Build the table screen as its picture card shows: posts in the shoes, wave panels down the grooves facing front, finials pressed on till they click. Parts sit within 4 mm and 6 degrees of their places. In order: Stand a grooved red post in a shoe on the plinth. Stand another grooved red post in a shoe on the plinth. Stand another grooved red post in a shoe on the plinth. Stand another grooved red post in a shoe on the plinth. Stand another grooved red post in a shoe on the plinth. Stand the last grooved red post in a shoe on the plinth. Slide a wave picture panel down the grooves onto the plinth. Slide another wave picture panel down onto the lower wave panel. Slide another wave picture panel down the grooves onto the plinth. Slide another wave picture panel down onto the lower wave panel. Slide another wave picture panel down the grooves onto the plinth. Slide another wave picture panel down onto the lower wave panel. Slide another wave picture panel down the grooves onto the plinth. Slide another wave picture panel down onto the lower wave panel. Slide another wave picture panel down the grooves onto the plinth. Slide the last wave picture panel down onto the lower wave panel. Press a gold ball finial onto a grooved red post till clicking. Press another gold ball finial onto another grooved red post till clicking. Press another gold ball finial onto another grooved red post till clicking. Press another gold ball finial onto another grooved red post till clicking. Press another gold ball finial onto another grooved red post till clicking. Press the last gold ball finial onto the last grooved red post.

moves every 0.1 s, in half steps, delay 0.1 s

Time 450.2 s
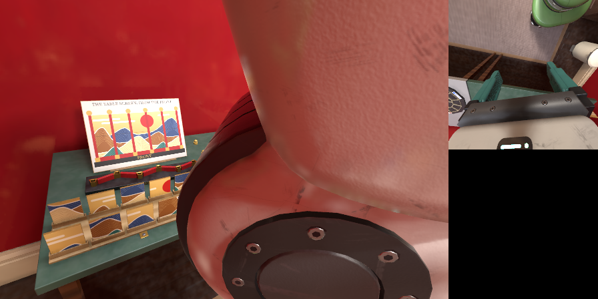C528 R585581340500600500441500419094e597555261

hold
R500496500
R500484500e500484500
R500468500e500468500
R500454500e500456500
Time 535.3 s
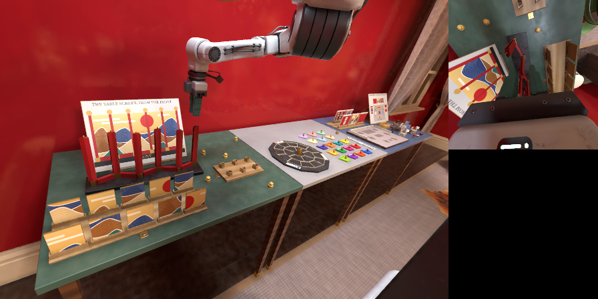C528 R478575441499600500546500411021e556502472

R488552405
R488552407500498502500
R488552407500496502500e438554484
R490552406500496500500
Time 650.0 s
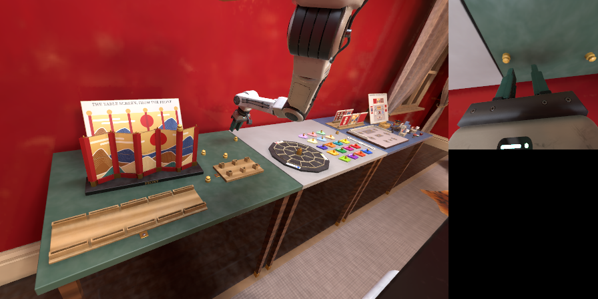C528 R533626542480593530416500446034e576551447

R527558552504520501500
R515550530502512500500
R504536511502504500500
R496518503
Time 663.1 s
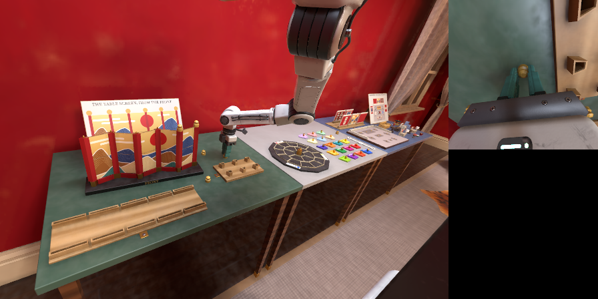C528 R520643491500600501545501411018e583554441

hold
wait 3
R500484500
R500466500
R494440499
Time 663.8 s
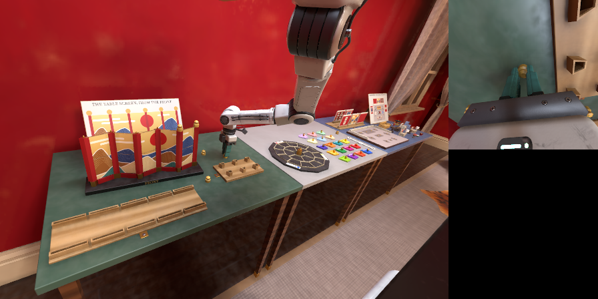C528 R520641491500600501545501411018e584554441

R483418497
R464410494
R444414491e484472535
R423428487
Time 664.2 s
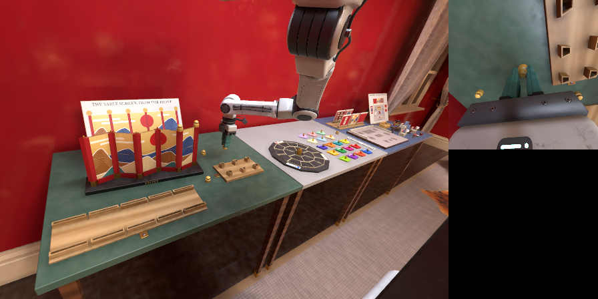C528 R515624491500600501545501411018e585549445

R411440487
R404450486
R402454486
R402454482
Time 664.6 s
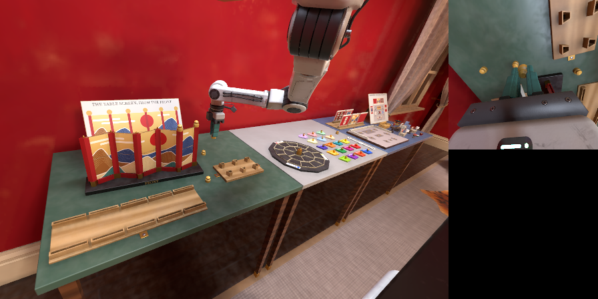C528 R496612488500600500545500411018e572546453

R403454478e424480529
R408454469e427478526
R412452460
R418450447
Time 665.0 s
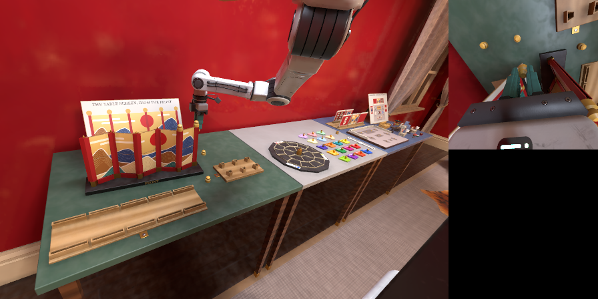C528 R475602482500600500545500411018e556542458

R426452435
R435454426
R442454421e448490503
R448454418e450484504
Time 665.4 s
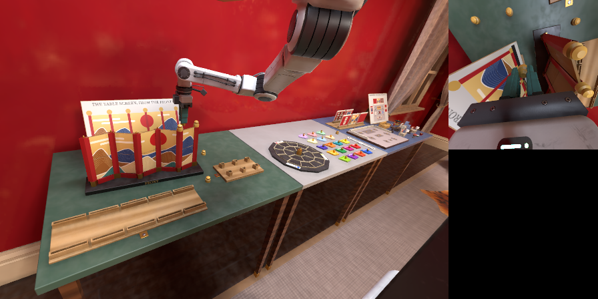C528 R460592468500600501545501411018e544540459

R449454415e449466513
R451454413e444448520
R451456415e442446516
R457462426e446464505
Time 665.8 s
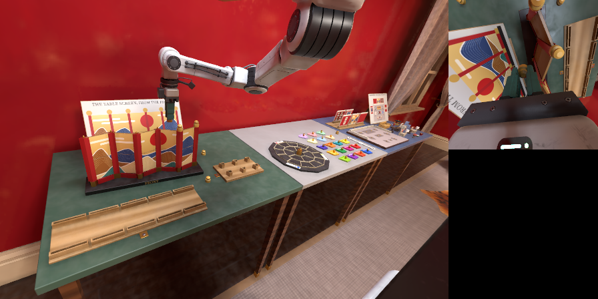C528 R449582450500600501545501411018e532531462

R468470441
R480488465
R489504484
R497508494
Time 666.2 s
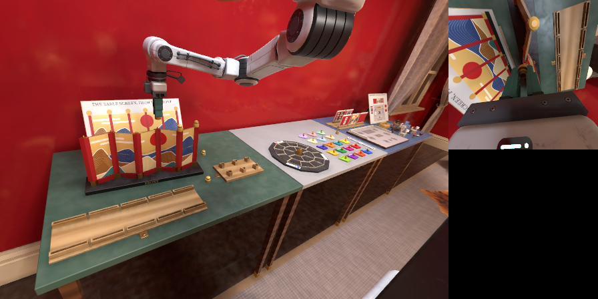C528 R443577440500600500545500411018e526529461

hold
hold
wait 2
R502510500
R502522500
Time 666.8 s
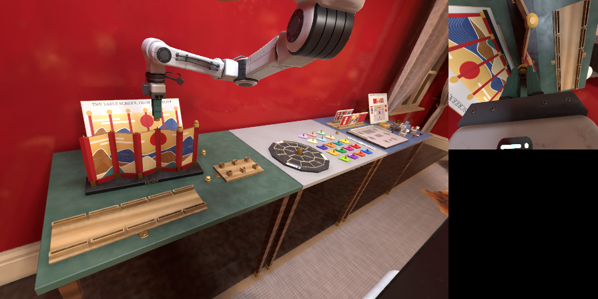C528 R443578439500600500545500411018e526530461

R502528500
R502526500502500502500
R502522500
R500518500
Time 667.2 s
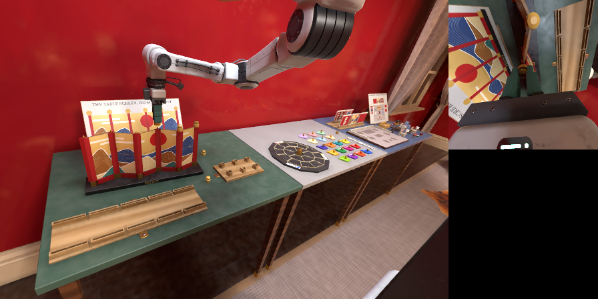C528 R443584439499600501545501411018e527533460

R500518500
R500520498
R500520500
R502520500
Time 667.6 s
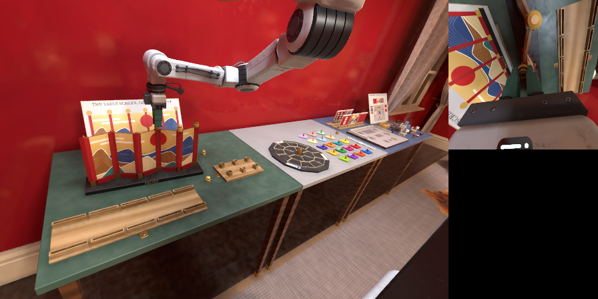C528 R443587440499600502545502411018e527534459

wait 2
R502516498
hold
R502514498
R502504498
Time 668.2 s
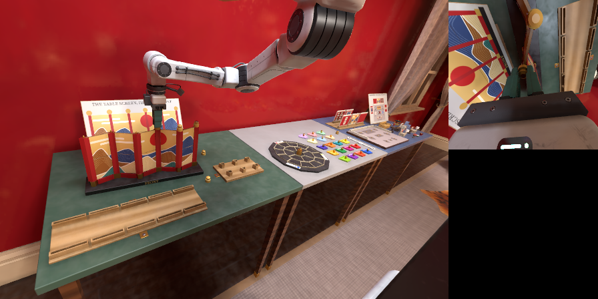C528 R443588440499600502545502411018e527535459

R502494498
R500492500
R500492500
hold
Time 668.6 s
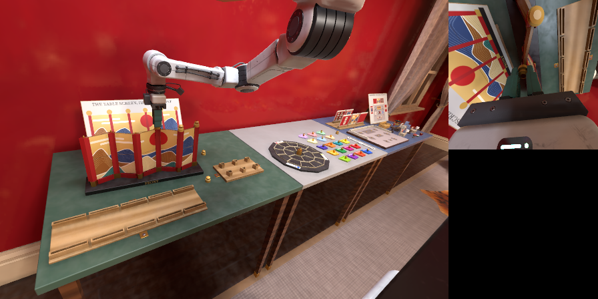C528 R443587439499600501545502411018e527535459

hold
hold
R502502500
R502506500500500498513
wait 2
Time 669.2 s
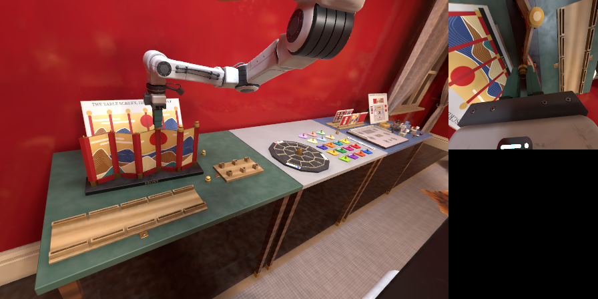C528 R443588439500600502545501411018e527535459

hold
hold
hold
R500498500
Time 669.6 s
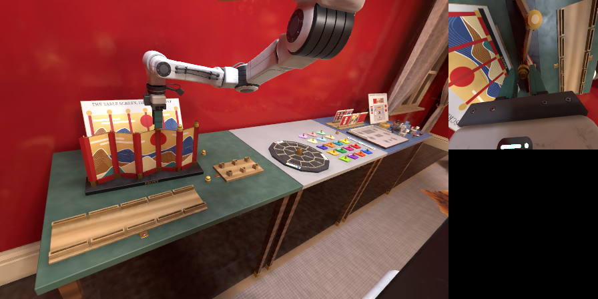C528 R443588439500600501545501411031e527535459

R500486500
R500466500e500480510
R501436504e497460519
R504416511498504502500e503432532
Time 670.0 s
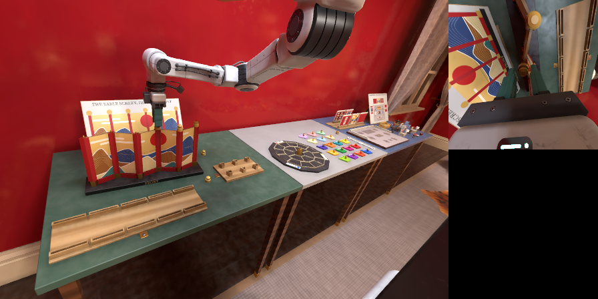C528 R443583439500600501545501411031e526530461

R513422528498512502500e516434532
R520446549498518502503
R528488570497524505500
R532526584497530505500
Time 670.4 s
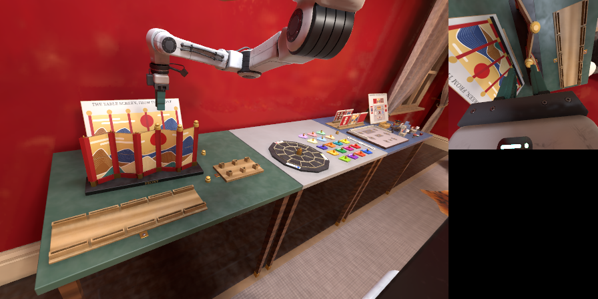C528 R446569447498600501536501407031e533522466

R535550587497534507500
R533560586499532506500
R533566586499530506500e550530494
R533566586499532506500
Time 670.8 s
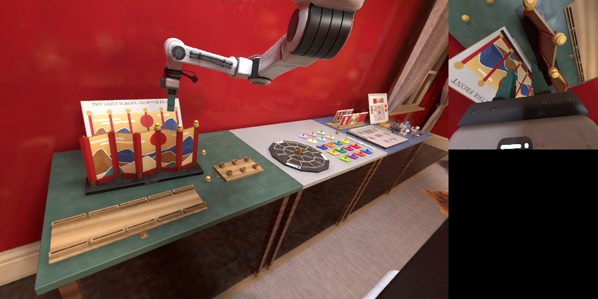C528 R453580466493600500513500401034e544529465

R535564585501532506500
R533562586501532506500
R533564586501530508500
R533564586501530508500
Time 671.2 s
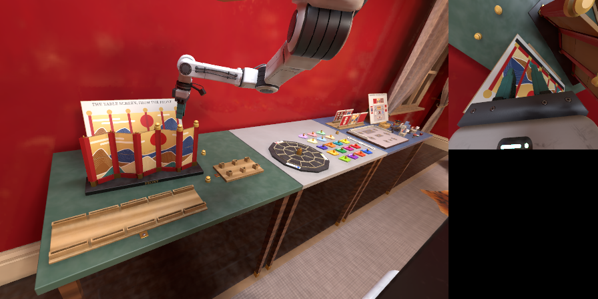C528 R460594484489599501490500401034e551536462

R533564586503532506500e510520488
R533564586503532506500e503514491
R533562586503530506500
R533564586503530508500
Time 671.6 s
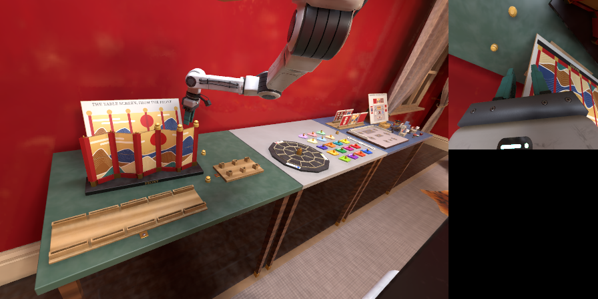C528 R468608502485599505467500406034e551540460

R528570580503528508500
R526578571503526506500
R519586552503520504500
R512586534504514501500
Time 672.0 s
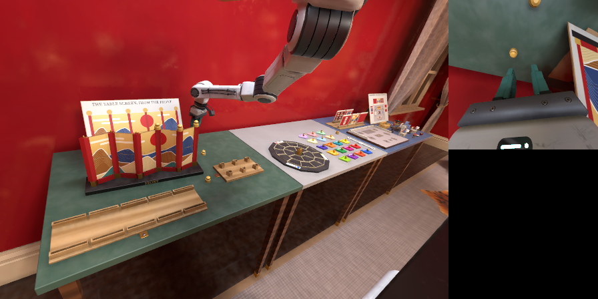C528 R474624519483598509449499414034e544544457

R503568518
R499544506
R498520500
hold
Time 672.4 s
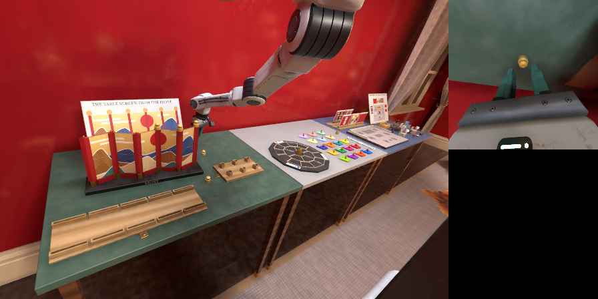C528 R475637522483598511446500416034e535546454

hold
hold
R500500500
hold
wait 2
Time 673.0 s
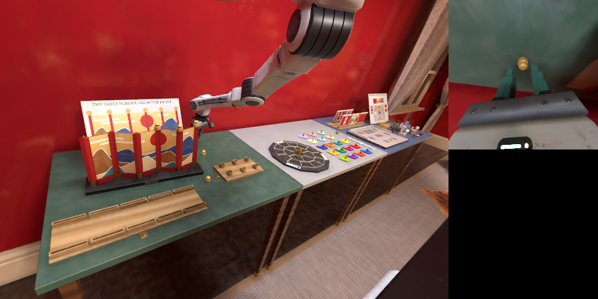C528 R475637522483598511446500416034e535546454

R500510498
R502520498498500502500
R500524498
R500520500
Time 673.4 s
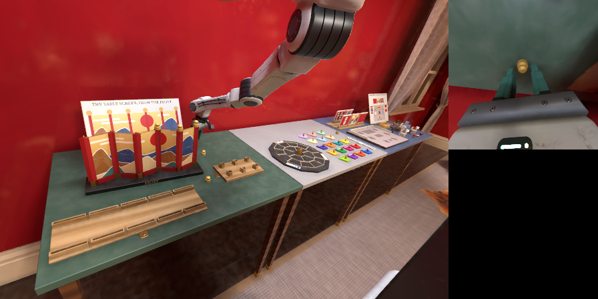C528 R475641522482598511446499416034e532546453

R500514498
hold
hold
R500498500500502500466
hold
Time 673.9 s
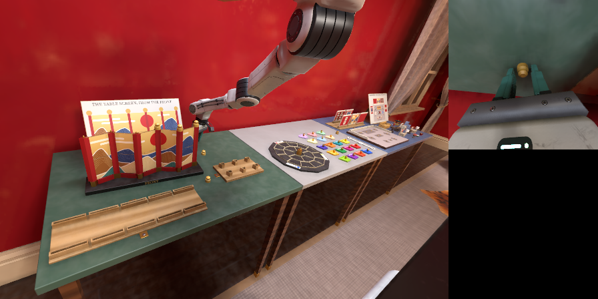C528 R475643522482598511446499416034e530546452

hold
hold
hold
hold
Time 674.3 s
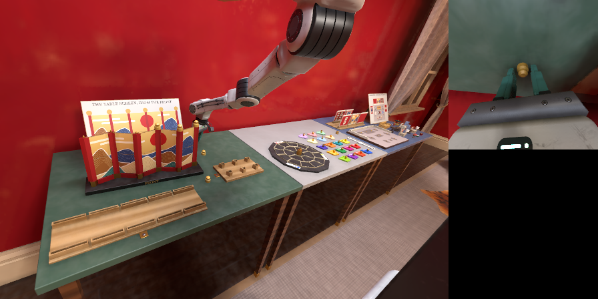C528 R475643522482598511445499417023e530546452

hold
hold
hold
hold
R500484500
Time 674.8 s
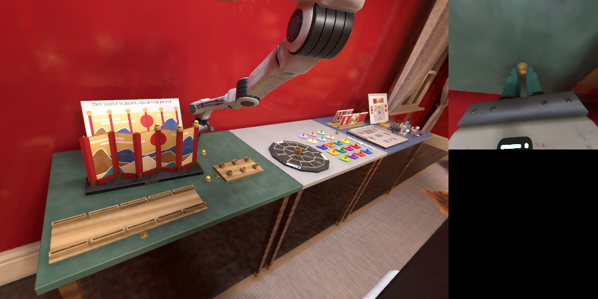C528 R475643522482598511445499417018e530546452

R500466500e541492515
R500440498500498500500
R498418490
R494404477500494500500
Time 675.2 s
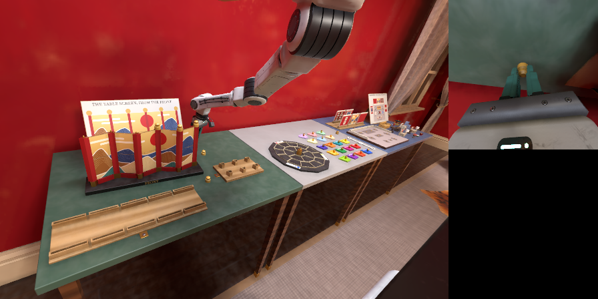C528 R475631521482598511446499416018e541545456

R490402463500490500500e567484515
R482412442500484500500e555486511
R477428423498480500500e543494505
R471446410498478500500e530502499
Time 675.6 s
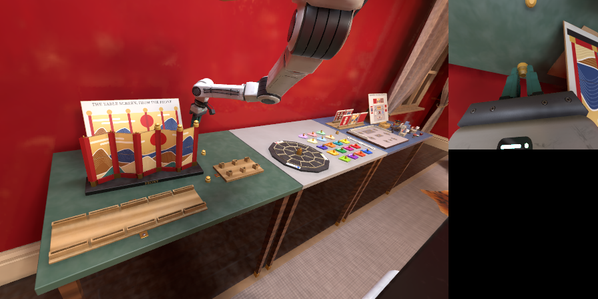C528 R471612509481598510455500411018e554543458

R466458404498476498500e518504497
R459464401498474498500e504504497
R453468400498472500500e492502499
R447468403500472500500e480498501
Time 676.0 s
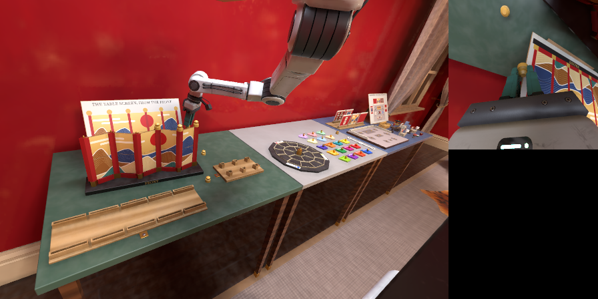C528 R463604489479598506472500404018e556543457

R444466408500474500500e468494505
R439466413498474500500e459490507
R435466416498474500500e448488507
R431466418500474500500e440484506
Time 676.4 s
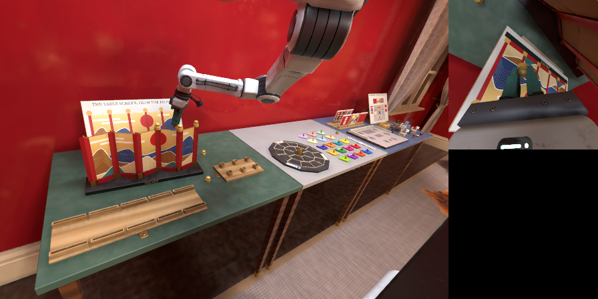C528 R450597470479598501491499400018e548542459

R430466421500474500500e436482505
R430466423500474500500e432480503
R430466421500474500500e429478500
R430466421498476500500e426478494
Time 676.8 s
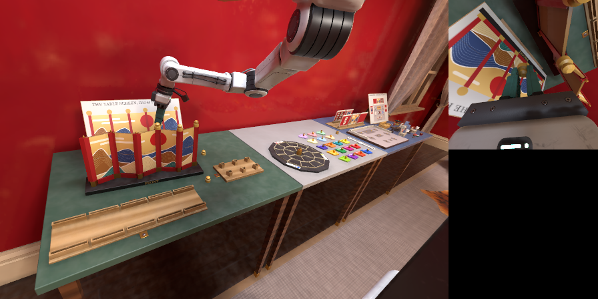C528 R435590454479598498510500400018e533537459

R430466421498476500500e423476491
R430466421500474500500e423474487
R430466423500474502500e420472483
R432466422500474502500e421470479
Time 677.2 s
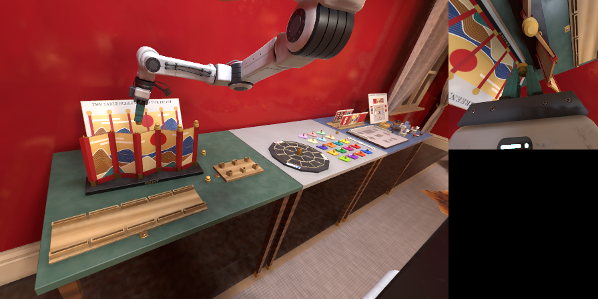C528 R420583437480598494528499404018e516532457

R432466424500476500500
R440470433500478500500
R454478445500482500500
R472492466500490502500
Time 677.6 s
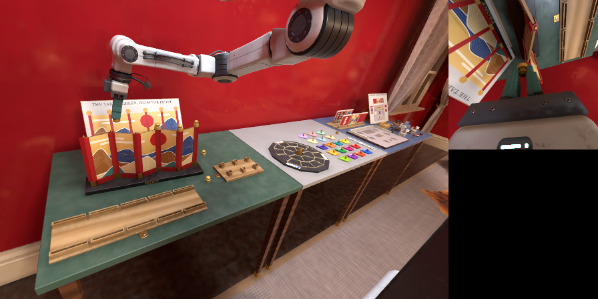C528 R408577423482598491543499410018e501526451

R487506484
R497508496498498500500
hold
R500500500500500500500
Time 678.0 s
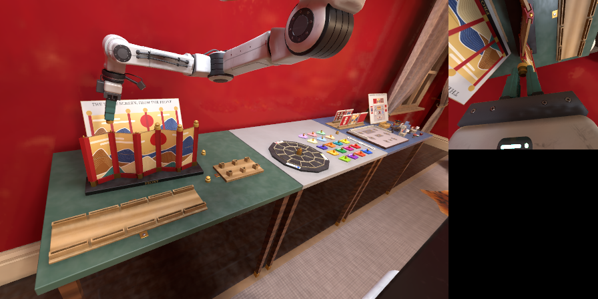C528 R406578421482598490545499411018e500527449

hold
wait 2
R502510500
R502522500500500502500
R502528500
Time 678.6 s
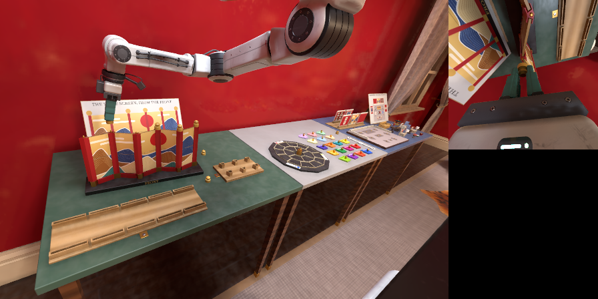C528 R406580421481598490545499411018e500528449

R500524500498500502500
R500520500
R500518500e502504500
R500518500
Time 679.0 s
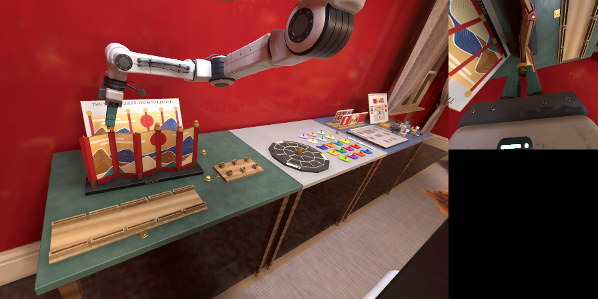C528 R406585421480597489545499411018e501530448

R500520502
R502520500
R502520500
R502522498
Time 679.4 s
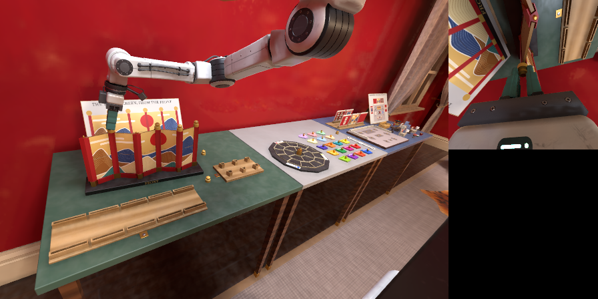C528 R406587421479597489545500411018e501531448

hold
hold
R504516499
R504514499
R504504497
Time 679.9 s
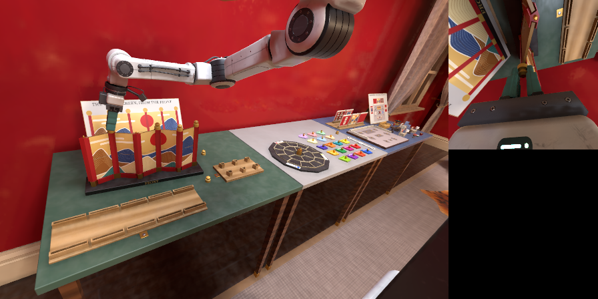C528 R406588421479597489545500411018e502532448

R502494498
R502492498
hold
hold
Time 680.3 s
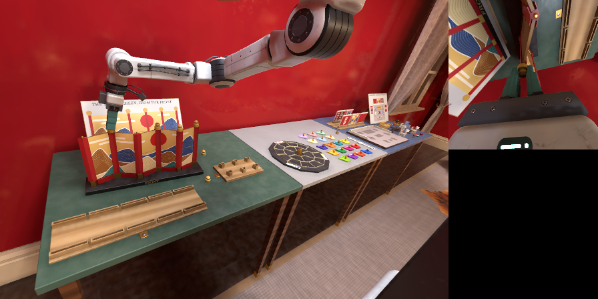C528 R406587421480597490545500411018e501531448

hold
R500498500
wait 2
R500502500
R502504500500500500513
R502504500
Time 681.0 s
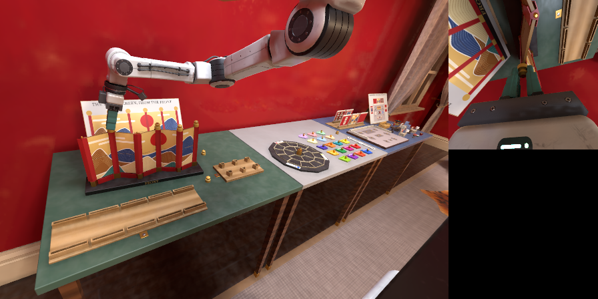C528 R406587421480597489545499411018e501532448

hold
hold
hold
hold
